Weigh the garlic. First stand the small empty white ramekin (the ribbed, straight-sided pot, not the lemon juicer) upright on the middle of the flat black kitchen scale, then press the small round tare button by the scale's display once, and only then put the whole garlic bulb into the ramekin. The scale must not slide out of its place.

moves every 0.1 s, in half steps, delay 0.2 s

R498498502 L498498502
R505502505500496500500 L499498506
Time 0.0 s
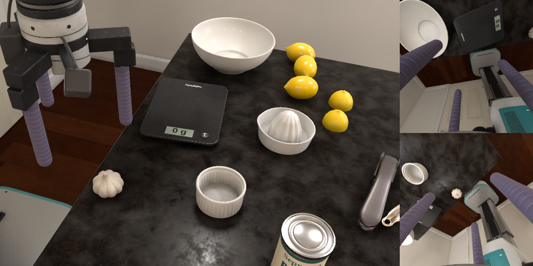C541 R461586357500600500471500404116e366510331 L496575464500600500471500404116e429505537

R516508510500490500500 L500498510
R535518518500482500500 L504498519
R554528524500474500500 L506500528
R567536531500470500500 L509500535
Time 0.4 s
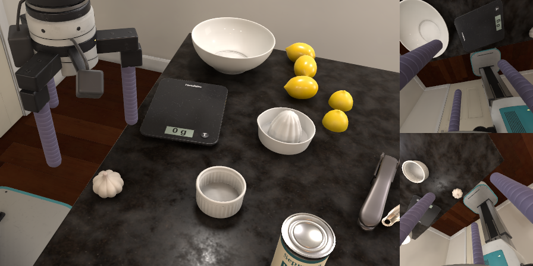C541 R464587358500600500476500403116e368510332 L496575465500600500471500404116e429505537

R574540536500468498500e584536520 L512500541
R576542537500468498500e583542522 L510498541
R575544534500468498500e584544526 L508496539
R575546534500468498500e582548530 L506496532
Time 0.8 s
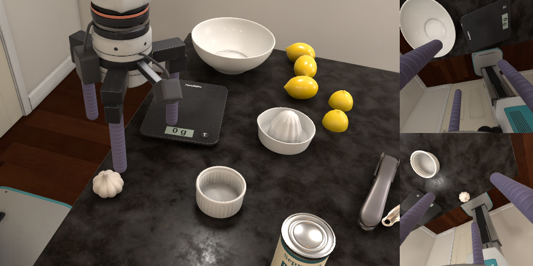C541 R479596365499600500499500400116e384515336 L499576473500600500471500404116e428506542

R573550534499470496500e579552533 L505498526
R573554532499470496500 L503498517
R571556531500468498500 L501498513
R564560528500468498500
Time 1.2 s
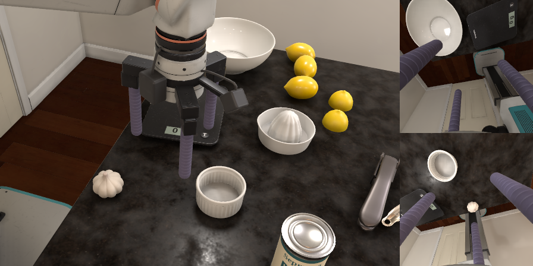C541 R496607372499600500523500403116e401525342 L500576479500600500471500404116e428508546

R558564527501468496500 L498498502
R545562520501470496500
R530556512500470498500e535560518
R517542506500472498500
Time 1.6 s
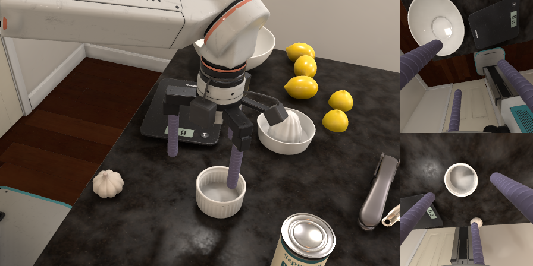C541 R510621379499600500546501411116e415538351 L501576481500600500471500404116e427508547

R506530501500480498500
R500514500498488498500
R496504499
hold
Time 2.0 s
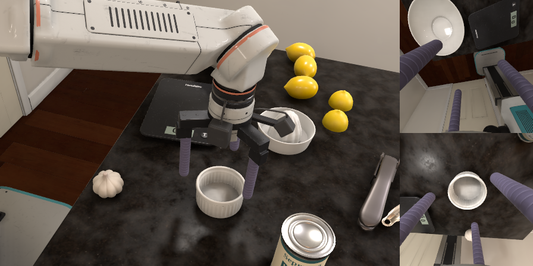C541 R514630380499600500561500421116e420547354 L501575481500600500471500404116e427508547

hold
hold
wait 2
R495496497 L494496499
hold
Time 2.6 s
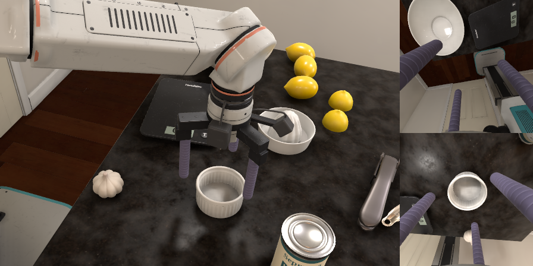C541 R514630380500600499562500421116e420547353 L501575481500600500471500404116e427508547

hold
hold
hold
R502512500
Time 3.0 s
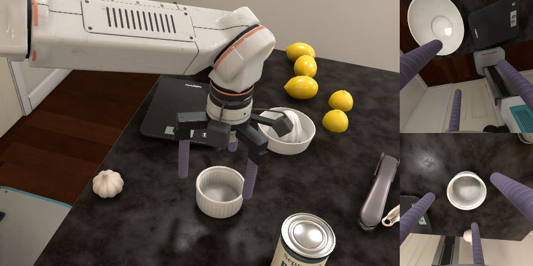C541 R513629380500600499562500421116e420546353 L500575481500600500471500404116e427508547

R506528501
R504542501 L497498497
R500548500502500498500
R496536499
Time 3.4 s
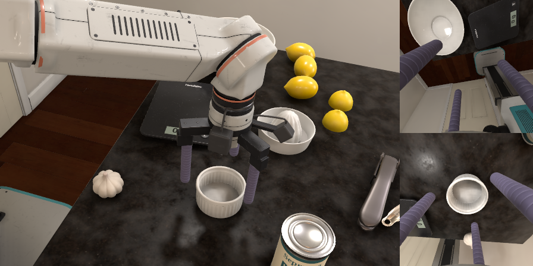C541 R514634380500600500562500421116e421548354 L500575481500600500471500404116e427508547

R496520499
R496508499
hold
R498498500
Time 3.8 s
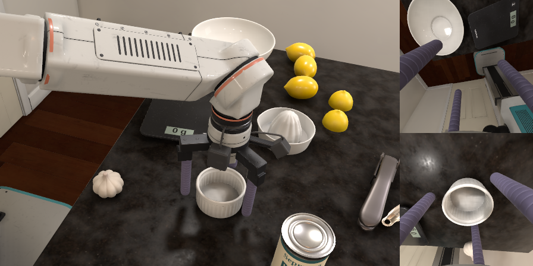C541 R514641380500600501562500421116e422552354 L500575480500600500471500404116e427508547

R498498500500500500466
hold
hold
hold
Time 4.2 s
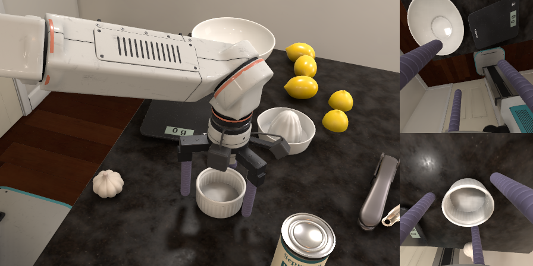C541 R515641380500600500562500421116e422552354 L500575480500600500471500404116e427508547

hold
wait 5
R498498502
hold
hold
